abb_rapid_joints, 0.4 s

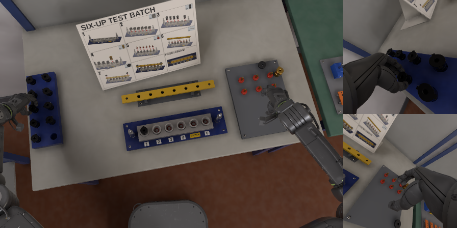R joints 112 75 -113 106 74 -56 37, 541 -368 184, 0 0 -100, 100 0 0, 52, tips 13 7 105, 20 71 105, 6 72 105, -8 33 56, -18 32 50. L joints 79 56 -99 45 128 -45 -51, 614 488 42, 0 0 -100, -92 39 0, 22, tips 13 -21 104, 20 -56 106, 5 -55 105, -9 -34 55, -18 -33 50. Torso joints 749. Base. Camera 264 -34 1170, 25 -1 -97, -6 -100 0
T_ROB_R: MoveAbsJ [112.4,74.7,-113.1,105.7,73.7,-55.5,37.1], vmax, fine, tool0;
T_ROB_R: g_MoveTo 52.4;
T_ROB_R: Set_thumb [12.6,6.6,104.6];
T_ROB_R: Set_index [19.6,71.3,105.4];
T_ROB_R: Set_middle [5.7,71.9,105.3];
T_ROB_R: Set_ring [-8.1,33.5,55.6];
T_ROB_R: Set_little [-17.5,32.5,49.8];
T_ROB_L: MoveAbsJ [78.9,56.2,-98.7,44.7,127.6,-45.2,-50.9], vmax, fine, tool0;
T_ROB_L: g_MoveTo 21.8;
T_ROB_L: Set_thumb [12.6,-21.0,104.1];
T_ROB_L: Set_index [19.9,-55.6,105.5];
T_ROB_L: Set_middle [4.8,-55.3,105.1];
T_ROB_L: Set_ring [-8.5,-33.9,55.1];
T_ROB_L: Set_little [-18.0,-32.8,49.7];
Set_torso [749.0];
Set_base [0.0,0.0,0.0];

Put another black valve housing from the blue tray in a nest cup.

T_ROB_R: Set_thumb [12.7,6.7,104.6];
T_ROB_R: Set_index [19.5,71.3,105.4];
T_ROB_R: Set_middle [5.7,72.1,105.3];
T_ROB_R: Set_ring [-8.1,33.4,55.5];
T_ROB_R: Set_little [-17.3,32.4,49.9];
T_ROB_L: MoveAbsJ [79.9,56.7,-99.1,45.8,126.8,-45.4,-49.7], vmax, fine, tool0;
T_ROB_L: g_MoveTo 5.4;
T_ROB_L: Set_thumb [14.5,-35.6,100.3];
T_ROB_L: Set_index [19.0,-47.9,102.6];
T_ROB_L: Set_middle [4.8,-49.6,102.3];
T_ROB_L: Set_ring [-8.5,-33.8,51.7];
T_ROB_L: Set_little [-16.8,-32.8,47.4];
Set_base [0.1,0.1,0.0];
